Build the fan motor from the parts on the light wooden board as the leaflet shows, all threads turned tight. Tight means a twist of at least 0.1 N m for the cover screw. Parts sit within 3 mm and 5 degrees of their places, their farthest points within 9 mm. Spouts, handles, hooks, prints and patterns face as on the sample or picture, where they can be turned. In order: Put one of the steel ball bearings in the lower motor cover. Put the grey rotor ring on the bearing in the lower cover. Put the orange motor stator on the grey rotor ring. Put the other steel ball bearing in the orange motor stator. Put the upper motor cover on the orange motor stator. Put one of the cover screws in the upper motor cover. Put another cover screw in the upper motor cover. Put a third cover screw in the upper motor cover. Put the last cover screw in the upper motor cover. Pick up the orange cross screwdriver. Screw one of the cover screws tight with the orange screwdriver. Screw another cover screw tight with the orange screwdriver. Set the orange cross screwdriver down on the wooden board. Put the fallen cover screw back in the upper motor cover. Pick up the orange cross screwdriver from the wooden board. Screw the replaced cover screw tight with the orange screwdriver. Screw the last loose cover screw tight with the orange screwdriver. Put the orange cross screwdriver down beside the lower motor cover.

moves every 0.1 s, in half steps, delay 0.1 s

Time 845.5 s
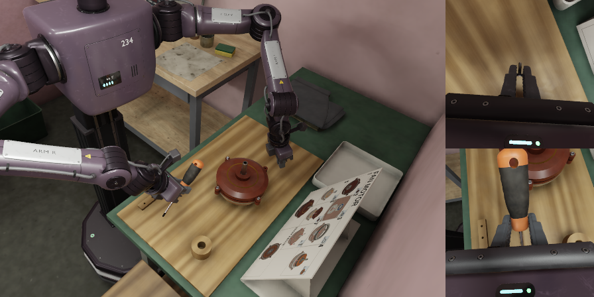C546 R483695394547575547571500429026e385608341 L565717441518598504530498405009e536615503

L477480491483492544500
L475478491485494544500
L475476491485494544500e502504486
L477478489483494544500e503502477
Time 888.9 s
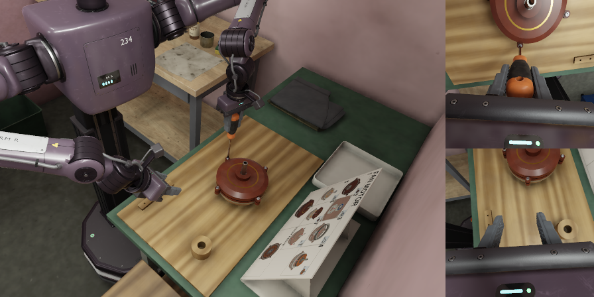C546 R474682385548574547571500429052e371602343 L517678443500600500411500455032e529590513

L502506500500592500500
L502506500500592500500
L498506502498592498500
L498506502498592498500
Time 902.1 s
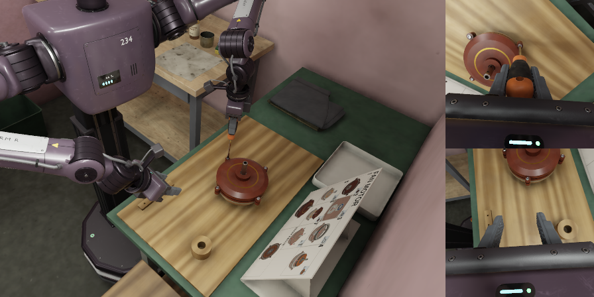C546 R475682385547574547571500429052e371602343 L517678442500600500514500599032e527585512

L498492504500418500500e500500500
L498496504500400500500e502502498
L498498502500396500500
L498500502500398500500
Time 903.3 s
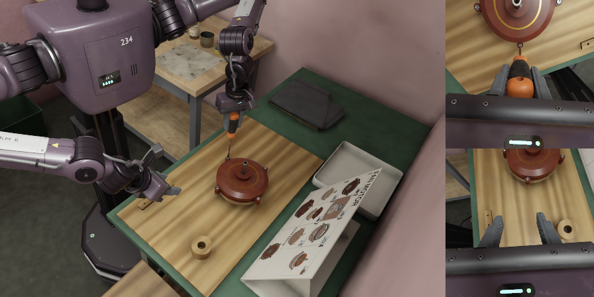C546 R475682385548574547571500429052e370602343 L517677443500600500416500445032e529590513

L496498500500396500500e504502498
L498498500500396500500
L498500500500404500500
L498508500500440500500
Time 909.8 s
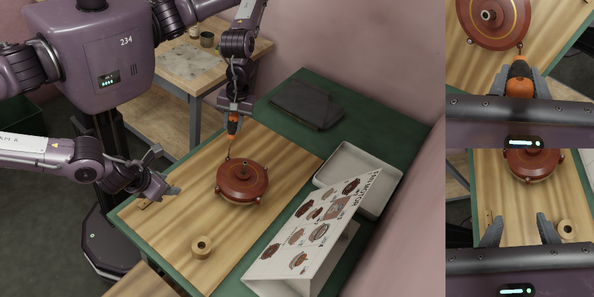C546 R474682385548574547571500429052e371602343 L517679443500600500404500529032e529590513

L498500502
hold
hold
L496492500500504498500
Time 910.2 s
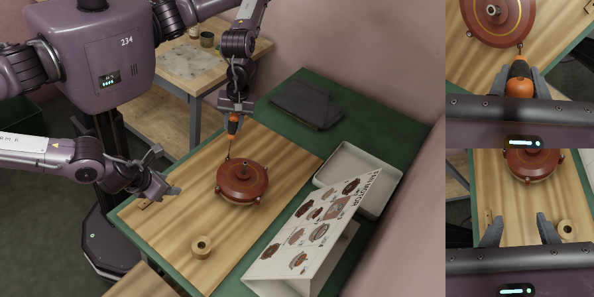C546 R475682385548574547571500429052e370602343 L517679443500600500401500511031e530591513

L496488500500508498500
L498490502
hold
hold
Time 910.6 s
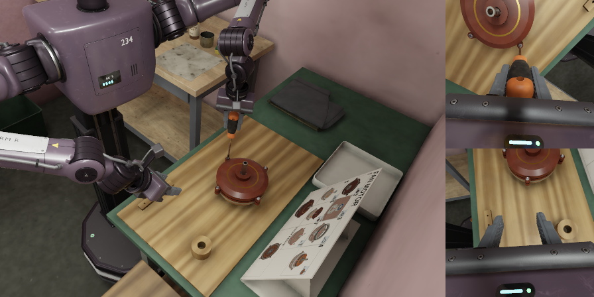C546 R475682385548574547571500429052e371602343 L517677443501600500401501515031e529590513

hold
L498490500e498490498
L496482500500496500500e496488500
L490482497500466500500e500492496
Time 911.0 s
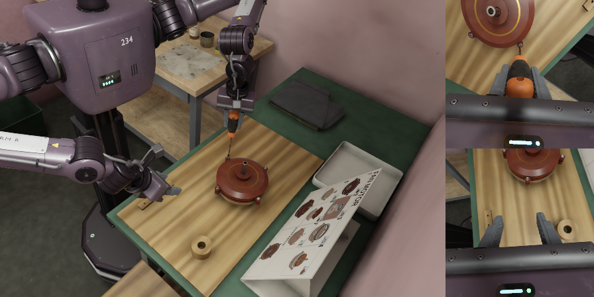C546 R475682385548574547571500429052e370602343 L517676443500600500401500513031e529589513

L483488492500432500500e502494484
L474494483500418500500e505492473
L465496474498418500500e499484458
L459496460498418500500e493468442
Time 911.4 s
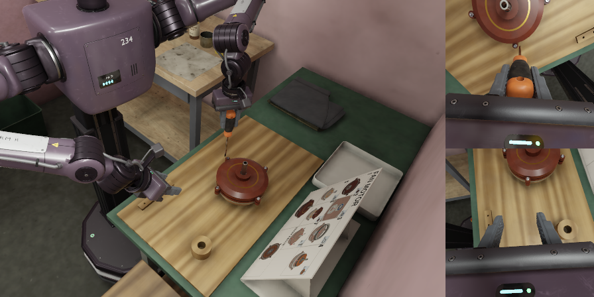C546 R475682385548574547571500429052e371602343 L512674439500600500409500458031e529587508

L460494446500416500500e494468428
L467496437500416500500e497484422
L476498432498416500500e497496422
L488500433498416500500e496500428
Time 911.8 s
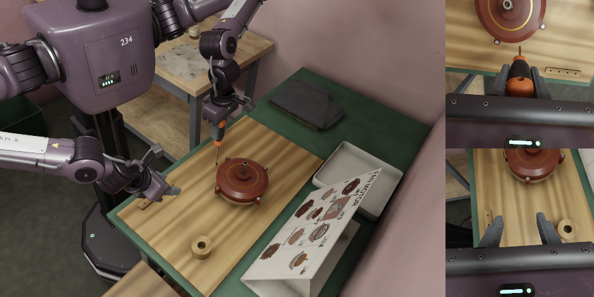C546 R474682385548574547571500429052e371602343 L505673425501600500453500412031e528582492

L499500438498418500500e494506434
L508502445498418500500e492502445
L511502454498416500500e487494455
L510502469498416500500e490500467
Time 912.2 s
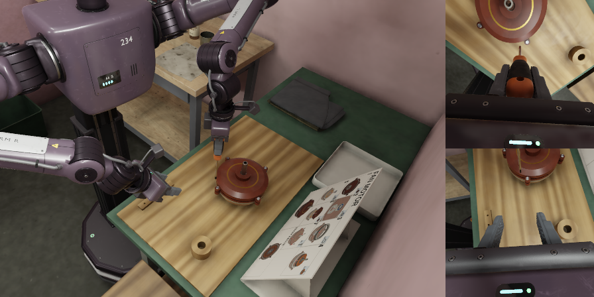C546 R475682385548574547571500429052e371602343 L506674412500600500515500401031e526582480

L510502479500422500500
L505500491500452500500
L502500500
hold
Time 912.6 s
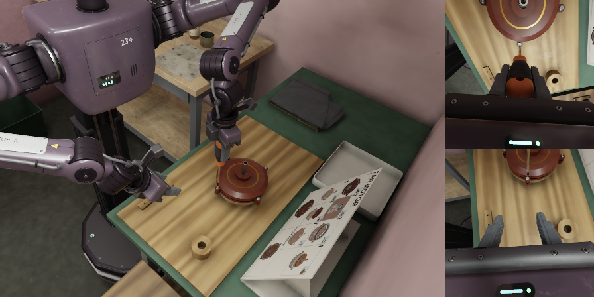C546 R474682385548574547571500429052e370602343 L508675408501600500550500413031e526583477

hold
hold
hold
L498506504
L498522504
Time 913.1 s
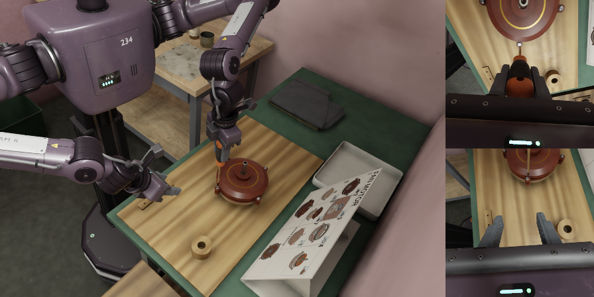C546 R474682385548574547571500429052e370602343 L508675409501600500549500413031e526584477

L498528504
L498518504
L500508504500512500500
L500510504500534500500
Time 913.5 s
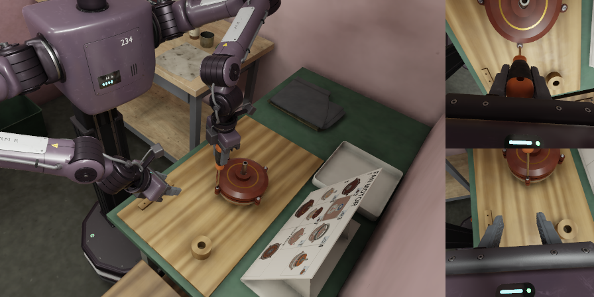C546 R474682385548574547571500429052e370602343 L507679409501600500546500411031e527585477

L500508504500550500500
L500508504500558500500
L500508504500550500500
L500506504500534500500
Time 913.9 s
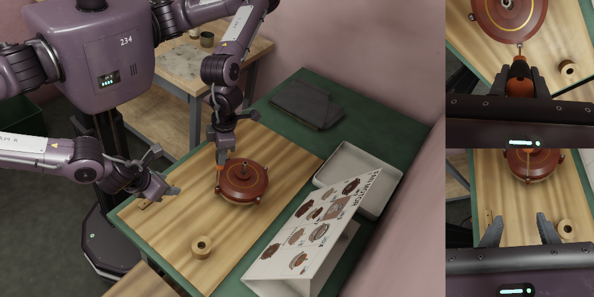C546 R474682385548574547571500429052e371602343 L508679409500600500511500401031e526584477

L498506504500524498500
L498506504500522498500
L500506504500522500500
L500506504500522500500
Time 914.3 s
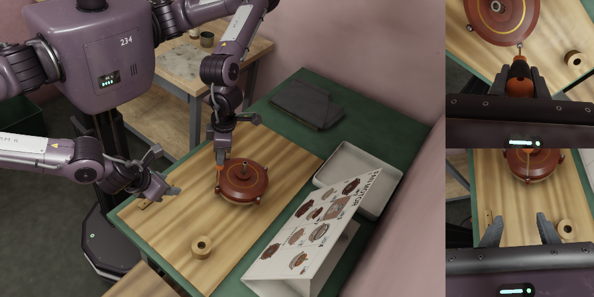C546 R474682385548574547571500429052e371602343 L507679409500600500496500400031e526584477

L500506504500522500500
L500498502500494500500
hold
hold
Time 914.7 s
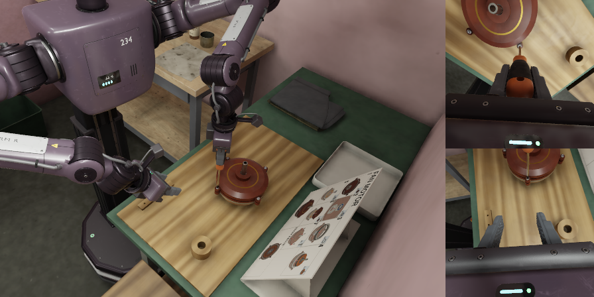C546 R475682385548574547571500429052e370602343 L508679409500600500495500400031e526584477

hold
hold
L498492502
L500486502
